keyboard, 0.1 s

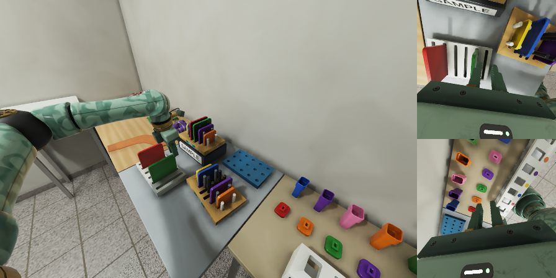R 410 246 127, 1 100 0, -16 0 -99, 18. L -141 363 434, 12 99 7, 64 -2 -77, 21. Base. Head 21 35. Camera 531, 0 57 82, 100 0 0

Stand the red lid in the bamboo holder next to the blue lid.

L> a19 w11 q1
